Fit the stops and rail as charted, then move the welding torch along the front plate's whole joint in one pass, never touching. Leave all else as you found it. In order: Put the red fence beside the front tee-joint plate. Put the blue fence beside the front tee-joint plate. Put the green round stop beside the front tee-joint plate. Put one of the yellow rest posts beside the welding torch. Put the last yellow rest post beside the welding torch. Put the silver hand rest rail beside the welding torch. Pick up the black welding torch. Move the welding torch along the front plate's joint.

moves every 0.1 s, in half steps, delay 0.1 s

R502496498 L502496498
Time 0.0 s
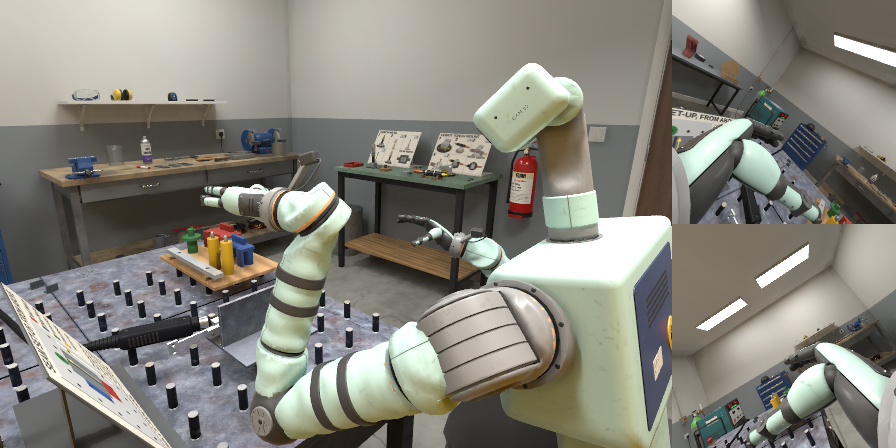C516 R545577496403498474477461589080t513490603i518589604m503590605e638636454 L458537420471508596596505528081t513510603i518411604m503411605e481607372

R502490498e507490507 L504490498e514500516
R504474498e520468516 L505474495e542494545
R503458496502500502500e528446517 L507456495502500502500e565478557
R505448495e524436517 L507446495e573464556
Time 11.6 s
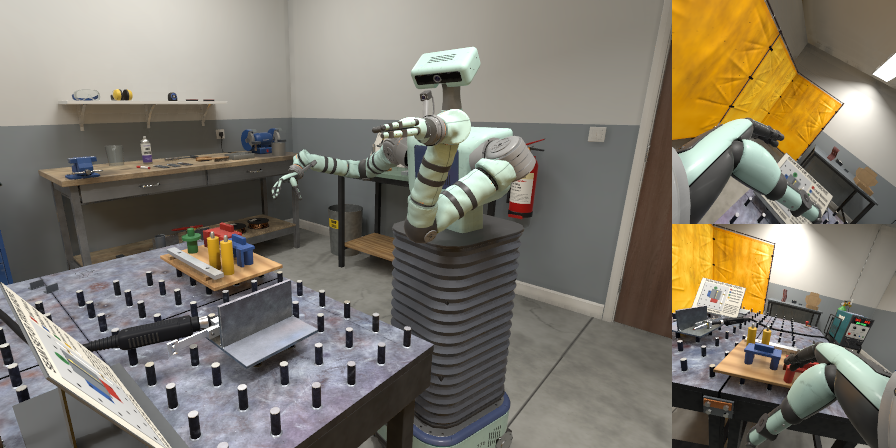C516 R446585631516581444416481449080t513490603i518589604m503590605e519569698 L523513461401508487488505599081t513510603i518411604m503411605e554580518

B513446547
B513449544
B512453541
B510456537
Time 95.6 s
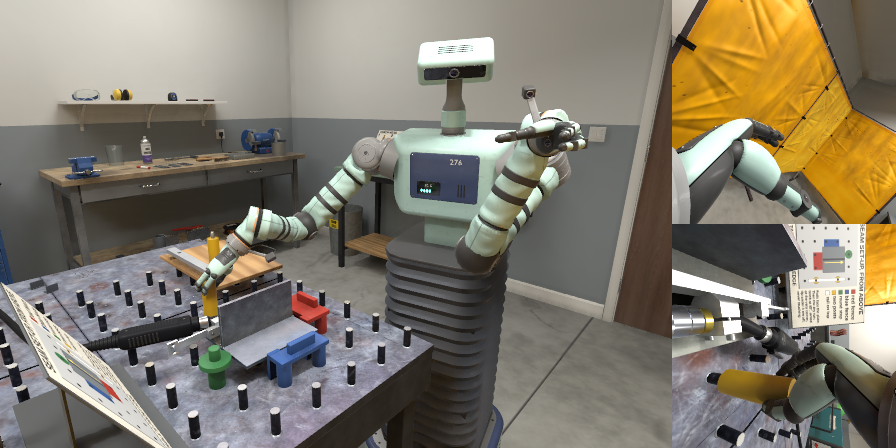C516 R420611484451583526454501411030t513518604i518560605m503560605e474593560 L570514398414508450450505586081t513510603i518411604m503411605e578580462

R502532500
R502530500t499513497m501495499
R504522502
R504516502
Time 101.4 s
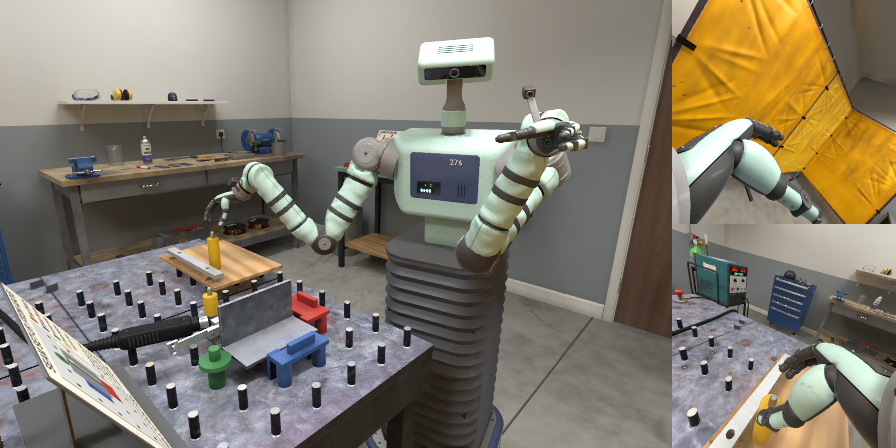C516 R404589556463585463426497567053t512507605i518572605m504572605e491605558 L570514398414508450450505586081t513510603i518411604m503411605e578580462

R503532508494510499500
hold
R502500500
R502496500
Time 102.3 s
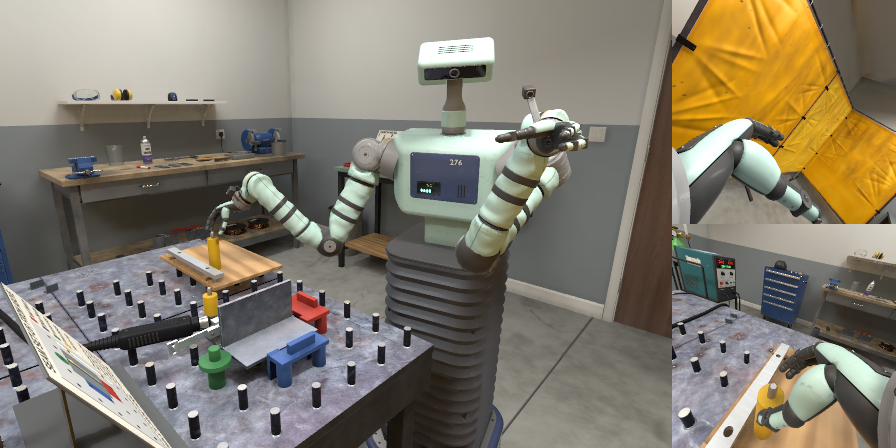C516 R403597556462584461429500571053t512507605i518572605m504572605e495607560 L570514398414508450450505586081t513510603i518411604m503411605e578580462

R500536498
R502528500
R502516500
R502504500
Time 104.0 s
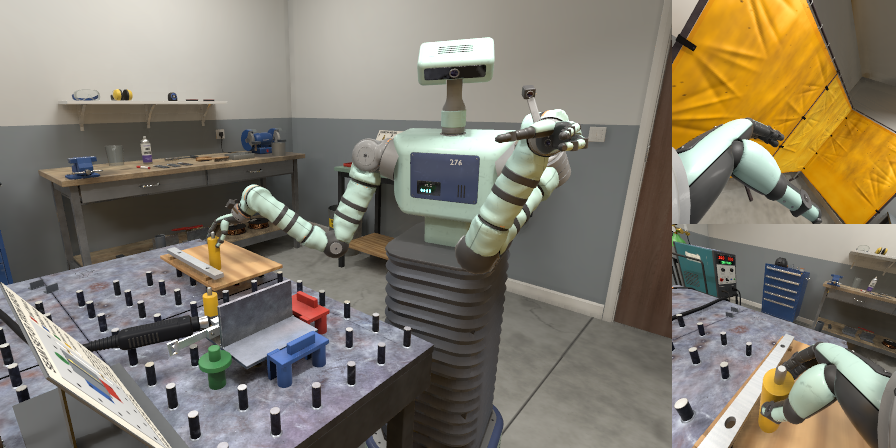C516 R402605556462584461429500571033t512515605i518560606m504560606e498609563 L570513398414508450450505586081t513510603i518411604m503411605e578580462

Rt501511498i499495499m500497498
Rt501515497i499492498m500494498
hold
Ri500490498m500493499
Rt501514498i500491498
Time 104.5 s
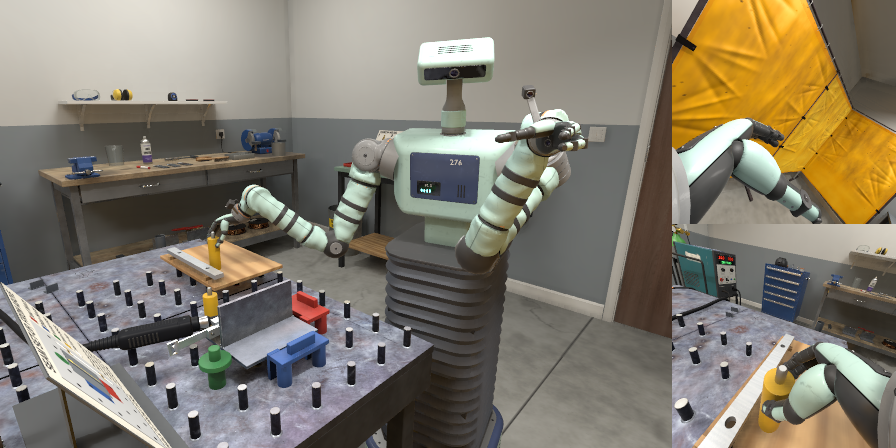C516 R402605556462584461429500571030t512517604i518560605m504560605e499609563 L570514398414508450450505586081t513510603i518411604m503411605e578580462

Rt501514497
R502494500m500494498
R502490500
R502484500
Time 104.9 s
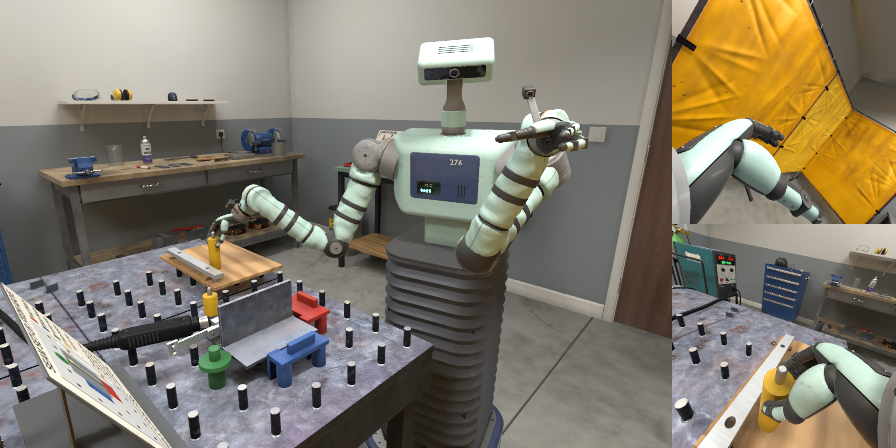C516 R402605556462584461429500571030t512517604i518559605m503560606e498609562 L570514398414508450450505586081t513510603i518411604m503411605e578580462

R504478500
R510466497500496500500
R519460494500488500500e492496499
R530470484500478500500
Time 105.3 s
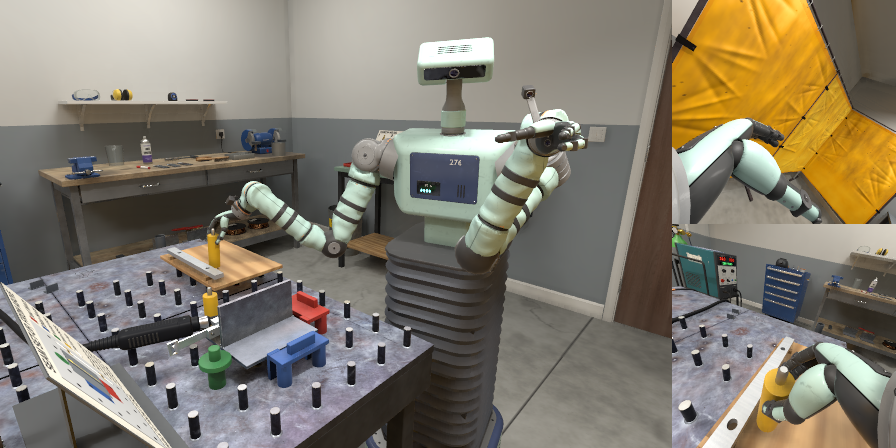C516 R403600555463584460427500569030t512517604i518559605m503560606e497608561 L570514398414508450450505586081t513510603i518411604m503411605e578580462

R538484477500470500500
R543494475500466500500
R545498472500464500500
R545498472500462500500
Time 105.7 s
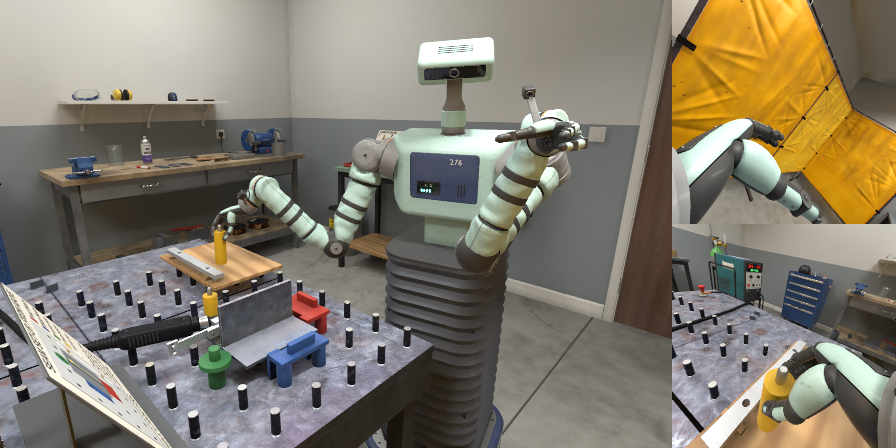C516 R411598549472584453414500551030t512517604i518559605m503560606e501610563 L570514398414508450450505586081t513510603i518411604m503411605e578580462

R545498472498462500500e521508526
R545498474498464500500e517504542
R545498472500464500500e512502553
R545498472500462498500e511500543
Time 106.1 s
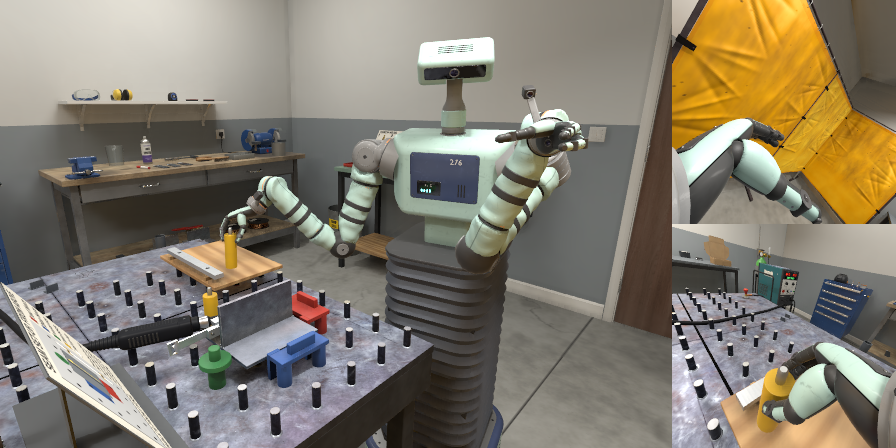C516 R420599544484584448404500529030t512517604i518559605m503560606e505611569 L570514398414508450450505586081t513510603i518411604m503411605e578580462

R545498472498462498500e510500529
R545498470498462500500
R545498470500462500500
R545498470500464498500
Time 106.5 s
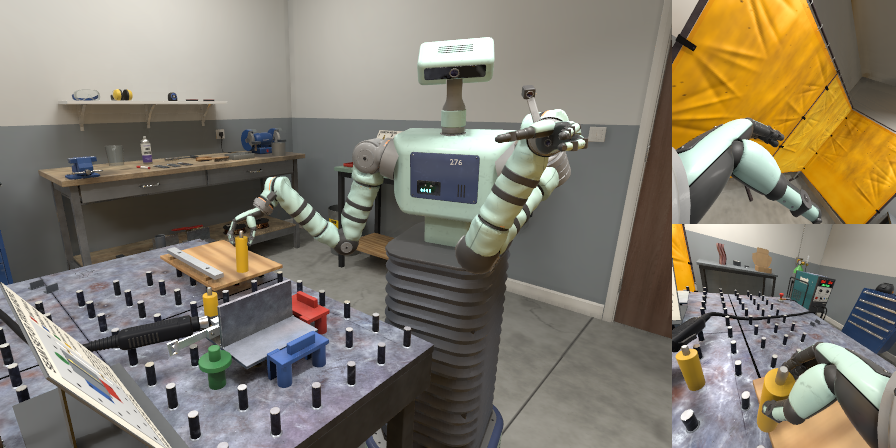C516 R431599536501584446400500498030t512517604i518559605m503560606e508611577 L570514398414508450450505586081t513510603i518411604m503411605e578580462

R543498471498464498500
R543498473498462500500e501498512
R545498470500462500500
R545498470500464500500
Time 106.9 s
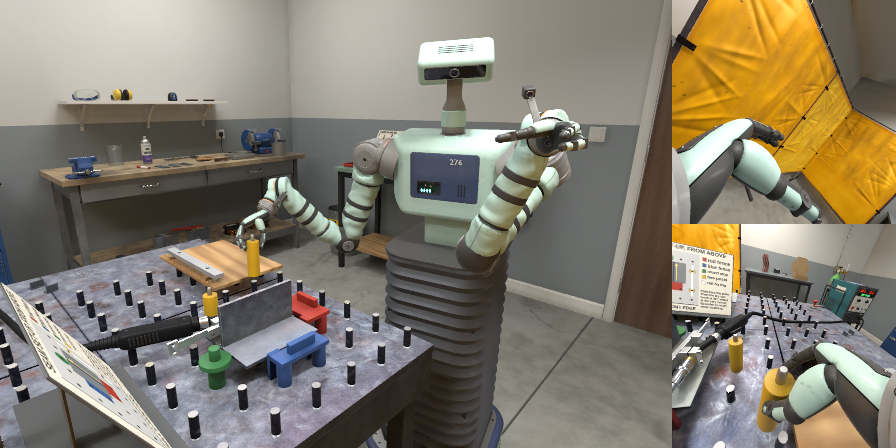C516 R439600530514584447403500474030t512517604i518559605m503560606e508611579 L570513398414508450450505586081t513510603i518411604m503411605e578580462

R545498470500464498500
R543498471500464498500e493496507
R541500473498466500500e494498501
R532508480498474500500e500502498
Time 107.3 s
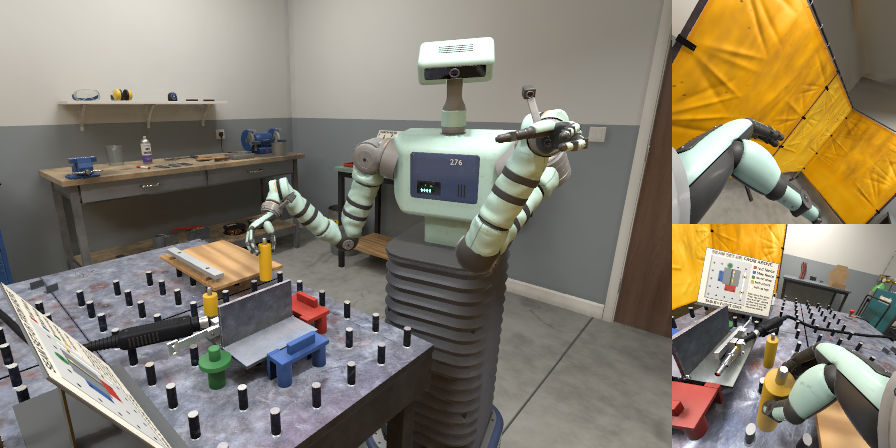C516 R450600523529584454415500447030t512517604i518559605m503560606e508610582 L570513398414508450450505586081t513510603i518411604m503411605e578580462

R519514488500482498500e503502496
R509508493500490498500e502500496
Re500500498
hold
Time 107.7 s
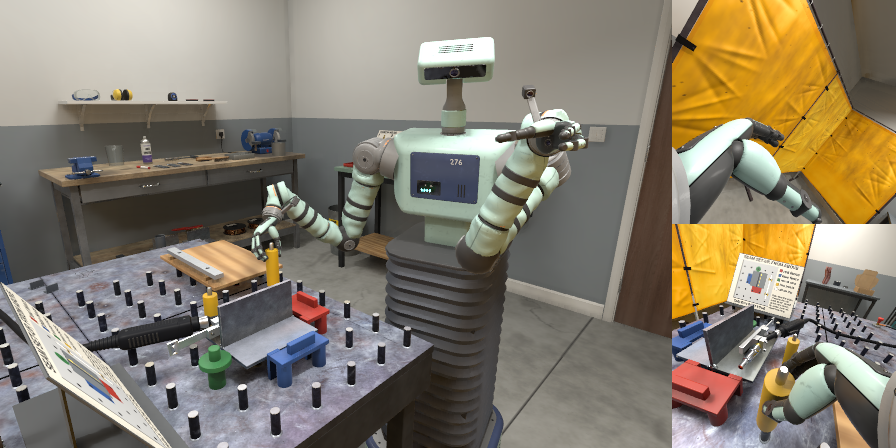C516 R453603521534584458422500438030t512517604i518559605m503560606e508610581 L570513398414508450450505586081t513510603i518411604m503411605e578580462

R502494502
R502496502
R502508500504500502500
R502518498508500501500
R502518500506500501500
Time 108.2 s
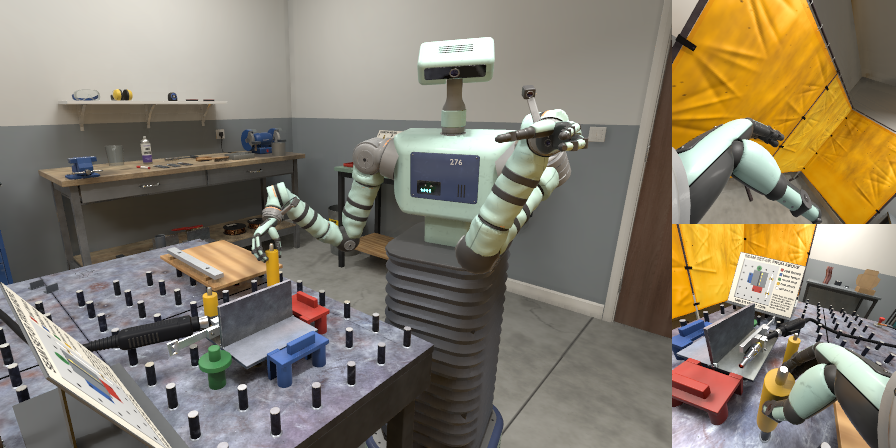C516 R453605520534585460422501437030t512517604i518559605m503560605e509610581 L570514398414508450450505586081t513510603i518411604m503411605e578580462

R502514502
R502512502
R502510502
R502506502502500500500
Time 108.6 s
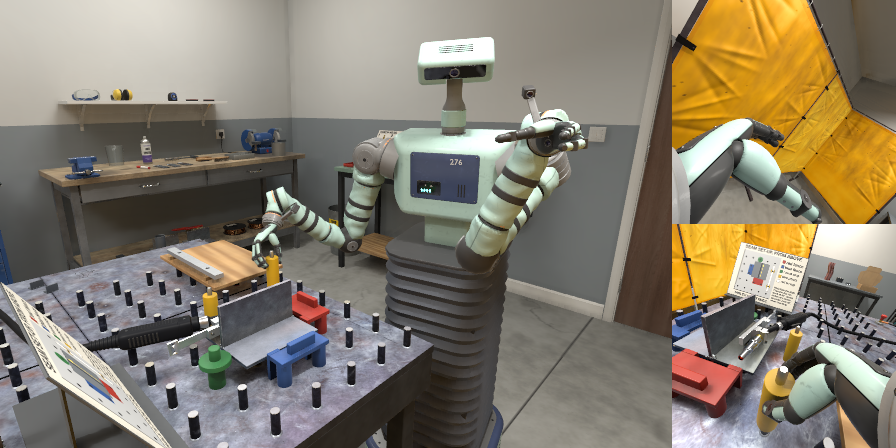C516 R453609520534586461422502437030t512517604i518559605m503560605e511611580 L570514398414508450450505586081t513510603i518411604m503411605e578580462

hold
hold
R502494500
R502496500
R502512500e508502501
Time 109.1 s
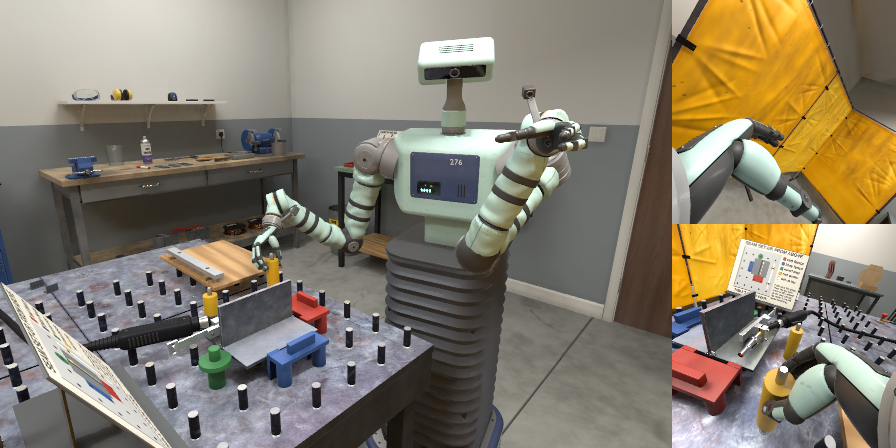C516 R453610520534586462422503437030t512517604i518559605m503560605e511611580 L570514398414508450450505586081t513510603i518411604m503411605e578580462

R504528500e515502510
R504534502e515500520
R502530502e509498523
R502522502e508500513
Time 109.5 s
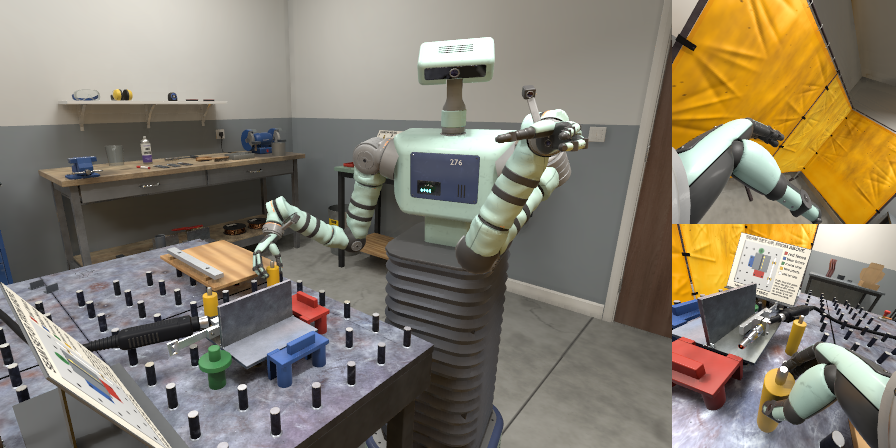C516 R453617520534586462422503437030t512517604i518559605m503560605e514611582 L570514398414508450450505586081t513510603i518411604m503411605e578580462

R502516500e508502501
R502506500
hold
hold
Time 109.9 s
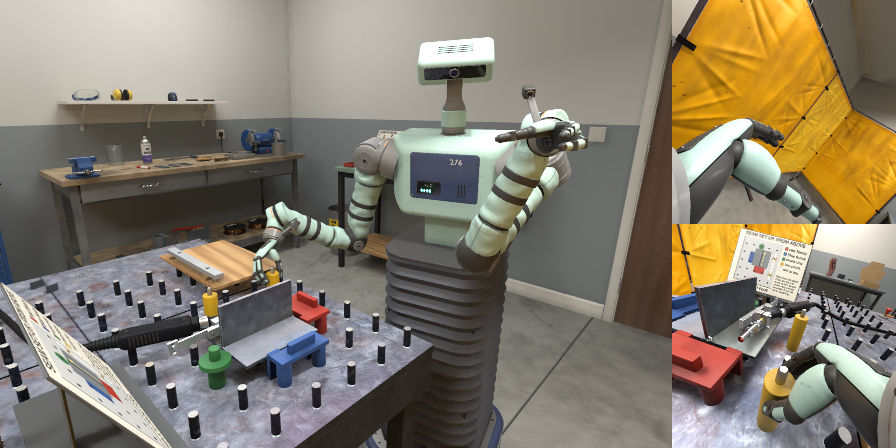C516 R453620520534586462422503437030t512517604i518559605m503560605e515611584 L570513398414508450450505586081t513510603i518411604m503411605e578580462

hold
R502498502t501507499i499495499m500497499
Rt499500500i500499500m500499500
R502496500t500499500i500501500m500501500
Rt500499500i500502500m500502500
Rt500498500i500503500m500503500
Rt500498500i500503500m500503500
Rt500493500i500508500m500508500
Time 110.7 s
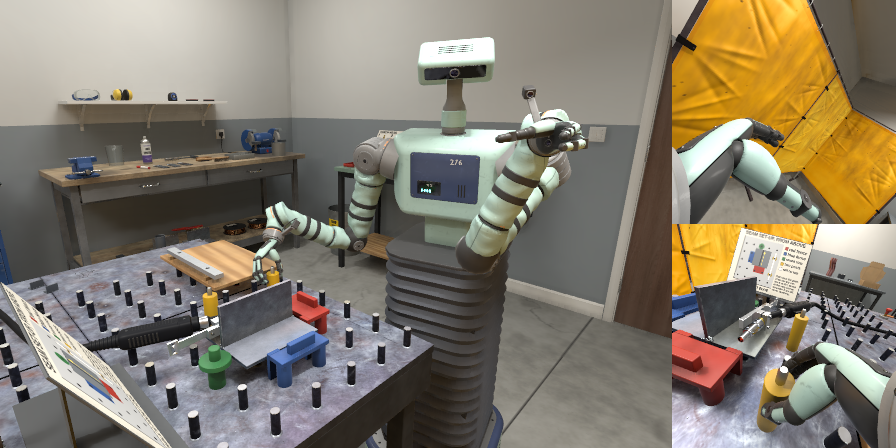C516 R453620520534586462422503437035t512514605i518562606m503562606e515611584 L570514398414508450450505586081t513510603i518411604m503411605e578580462

Rt501495500
Rt501497500
hold
hold
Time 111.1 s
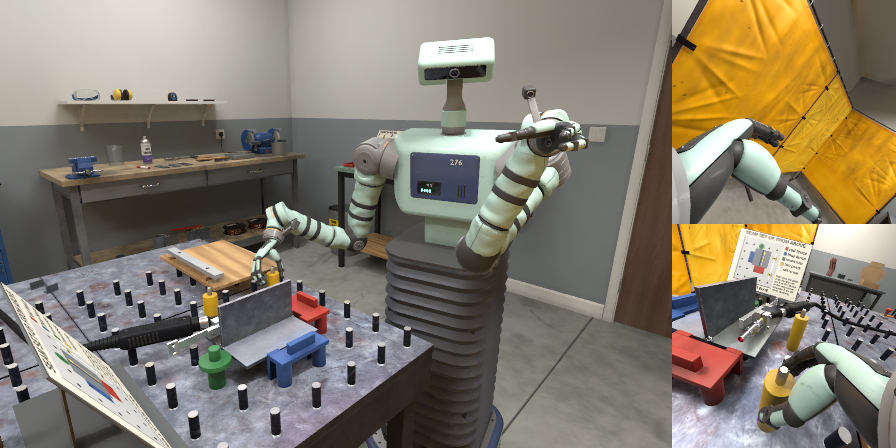C516 R453620520534586462422503437047t513509605i518569605m503570606e515611584 L570514398414508450450505586081t513510603i518411604m503411605e578580462

R502496502
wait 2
R500484502500500502500
R497460504502500504500
R479450513509500507500
R453458526518498516500e441480511
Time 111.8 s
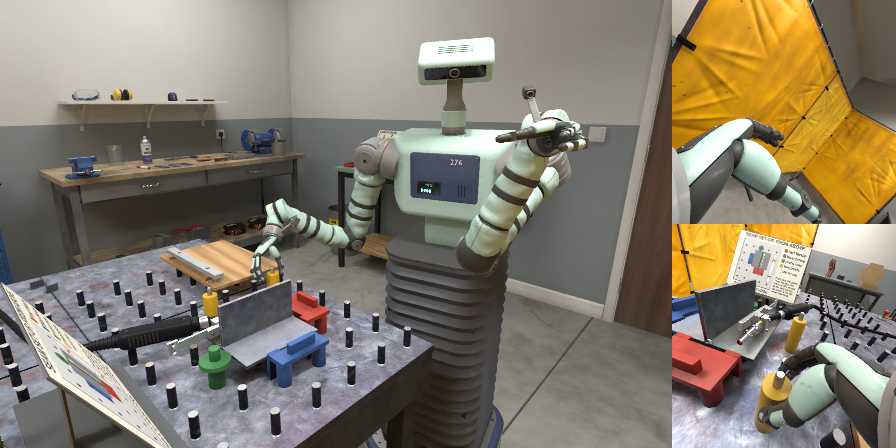C516 R452615521532587463422502437047t513509605i518569605m503570606e509609587 L570514398414508450450505586081t513510603i518411604m503411605e578580462

R434468534523496523500
R426474537525496525500
R426478539525496525500e446476504
R428478539527496527500e453478498
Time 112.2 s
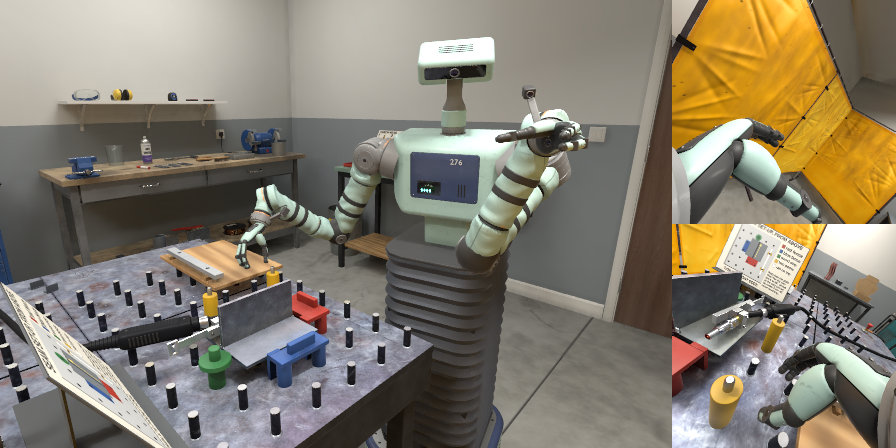C516 R436610529518596480424501436047t513509605i518569605m503570606e496604589 L570514398414508450450505586081t513510603i518411604m503411605e578580462

R428480539527496527500
R426480539527498527500
R426480539527498527500
R428480539527496527500m500499500e467480496
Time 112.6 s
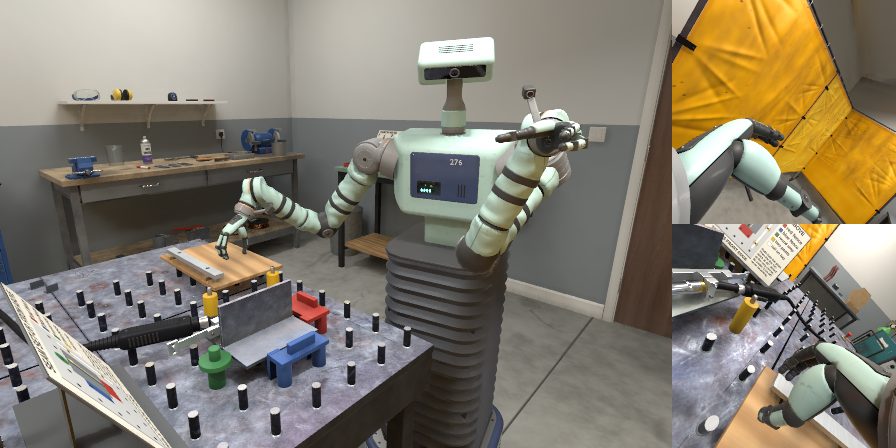C516 R421607537502600498425500434047t513509605i518569605m503570606e489600589 L570514398414508450450505586081t513510603i518411604m503411605e578580462

R428482539527496527500
R428482539528496529500
R428482539528496529500
R428484539527496527500
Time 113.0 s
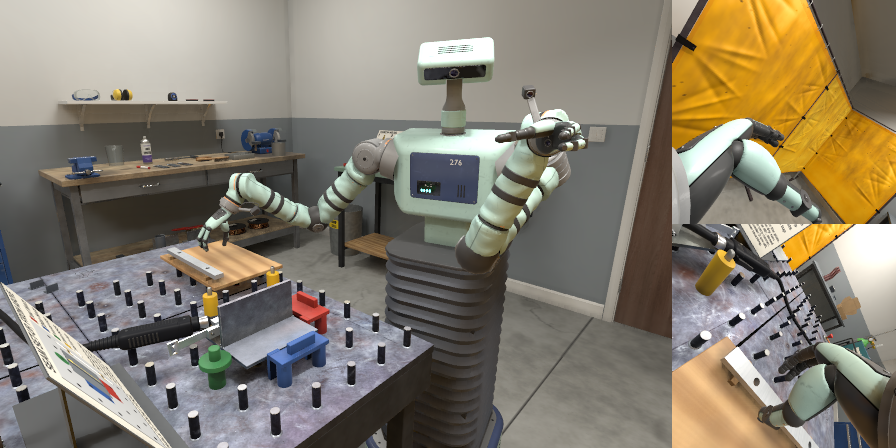C516 R404603546483597518427500431047t513509605i518569605m503569606e482594589 L570514398414508450450505586081t513510603i518411604m503411605e578580462

R432496536525496527500
R438518534525496527500
R457536525521498522500
R481544512514498514500
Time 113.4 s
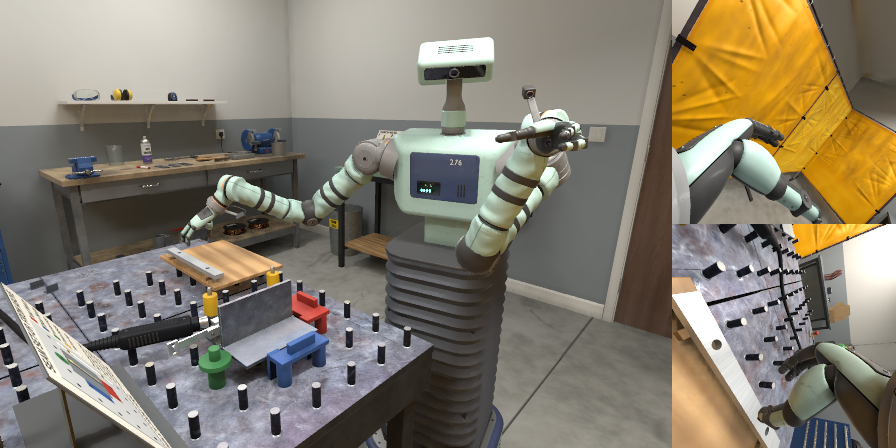C516 R386604556463585537429500429047t513509605i518569605m503569606e478590591 L570514398414508450450505586081t513510603i518411604m503411605e578580462

R497536504
R502516502
R504502500500500502500
hold
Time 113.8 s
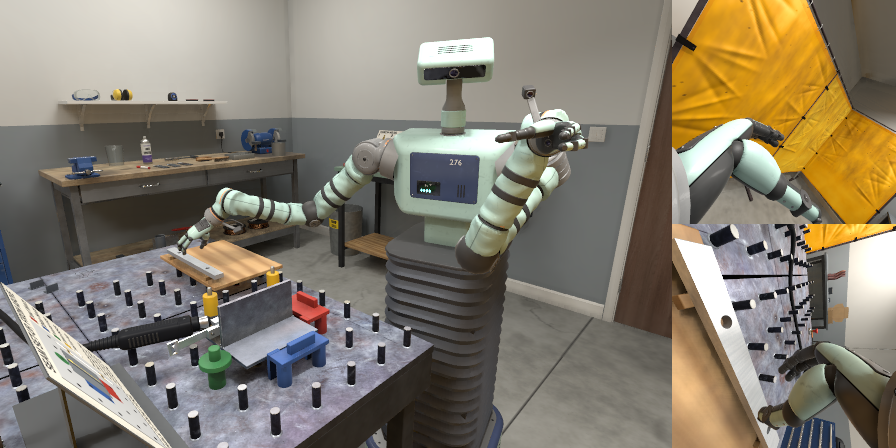C516 R385610557459582541430500429047t513509605i518569605m503569606e479591591 L570514398414508450450505586081t513510603i518411604m503411605e578580462

hold
R498510504
R495524509
R495534511
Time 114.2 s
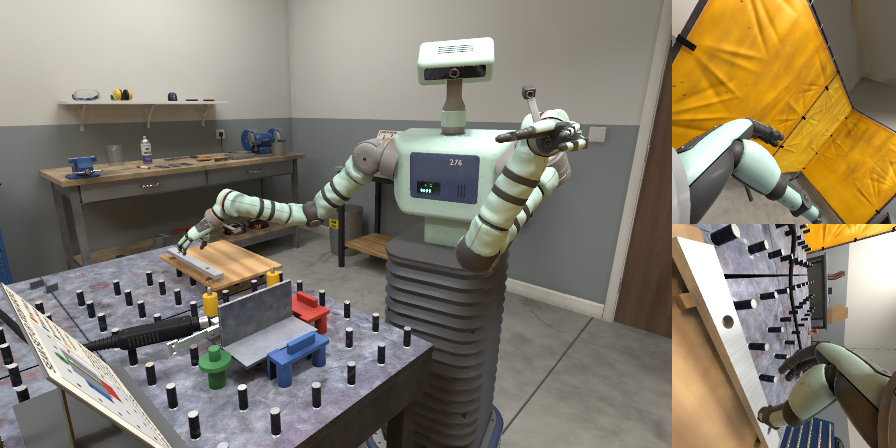C516 R384613557459581541430500429047t513509605i518569605m503569606e480591591 L570514398414508450450505586081t513510603i518411604m503411605e578580462

R497538508
R498532504
R500522502
R502510502
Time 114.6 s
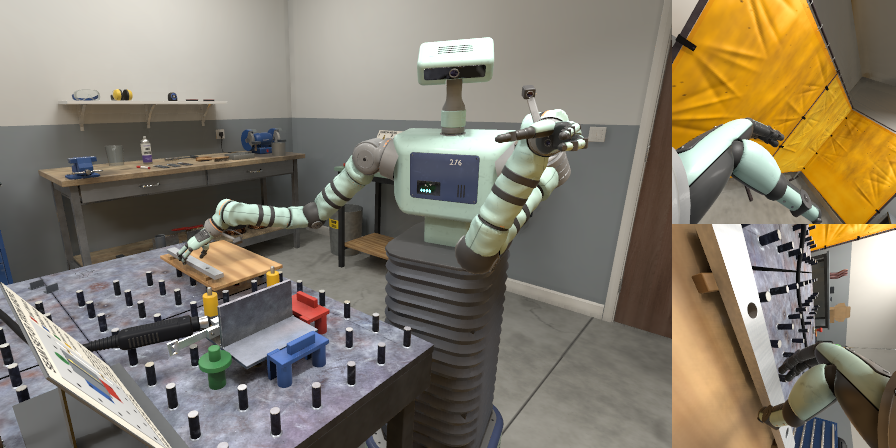C516 R383621558459581541430500429047t513509605i518569605m503569606e481593591 L570514398414508450450505586081t513510603i518411604m503411605e578580462

hold
hold
hold
Rt500505500i500495500m500495500
hold
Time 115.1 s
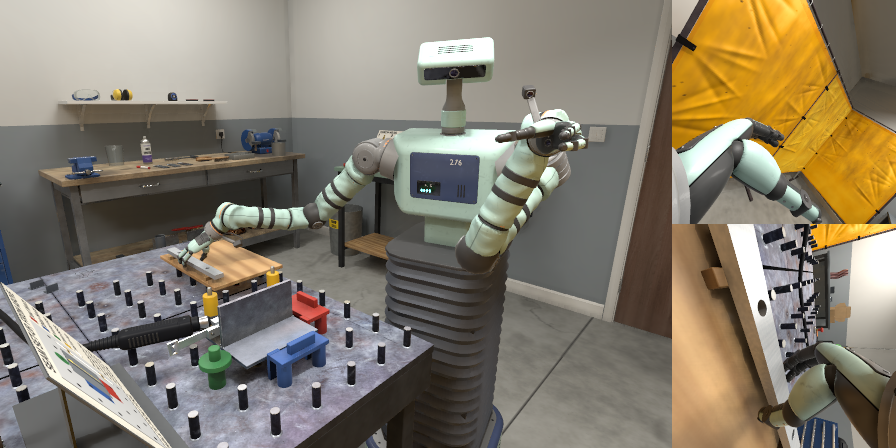C516 R383622558459581541430500429047t513509605i518569605m503569606e481593591 L570513398414508450450505586081t513510603i518411604m503411605e578580462

Rt500505500i500495500m500494500
Rt500504500i500495500m500494500
Rt500504500i500495500m500494500
Rt500504500i500494500m500494500
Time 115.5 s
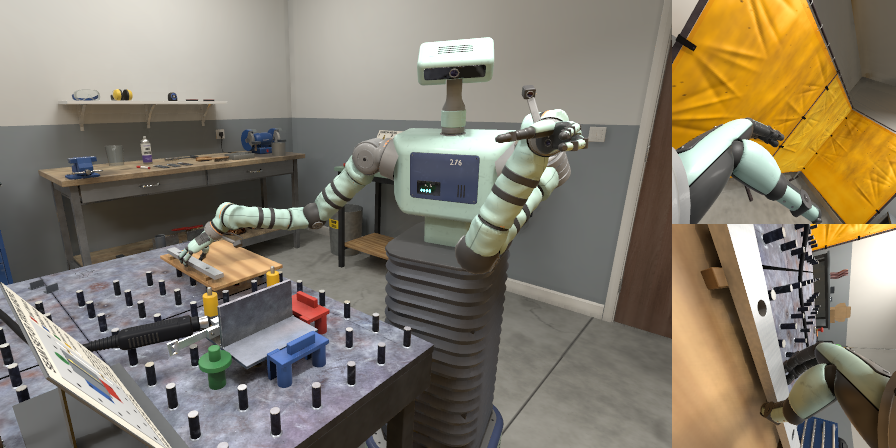C516 R383622558459581541430500429034t513515605i518563606m503561606e481593591 L570514398414508450450505586081t513510603i518411604m503411605e578580462

Rt500504500i500494500m500494500
Rt500504500i500494500m500499500
Rt500501500i500498500m500498499
Rt500508498i499495498m500496498
Rt501515496i499491497m501493497
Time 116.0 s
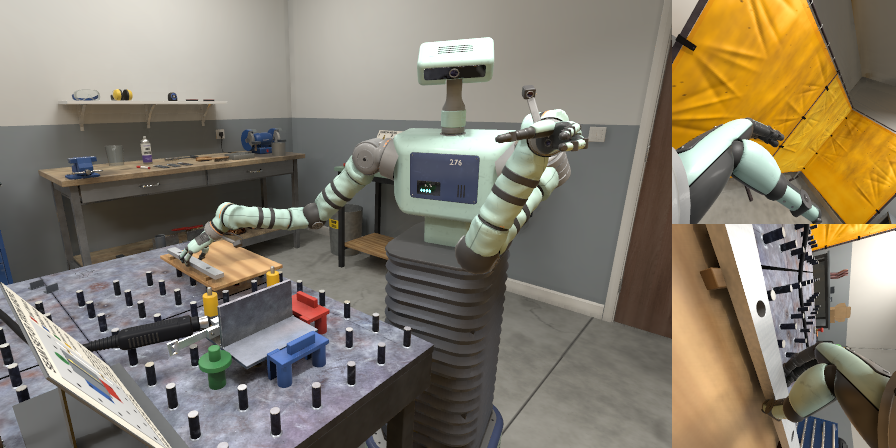C516 R383622558459581541430500429025t513519604i517557605m503557605e481593591 L570514398414508450450505586081t513510603i518411604m503411605e578580462

Rt501520494i499488496m501492497
hold
Ri500488497m500492498
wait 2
R504494500
R504490500
R502486500
R502480500
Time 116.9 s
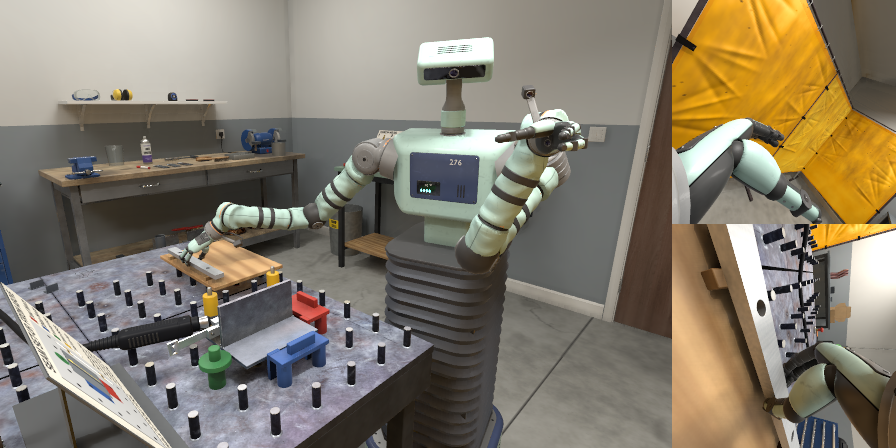C516 R383622558459581541430500429025t513520604i518557605m503557606e481593591 L570514398414508450450505586081t513510603i518411604m503411605e578580462

R506470497500498500500
R513458492500494500500
R524454483500484500500
R535464470500474500500
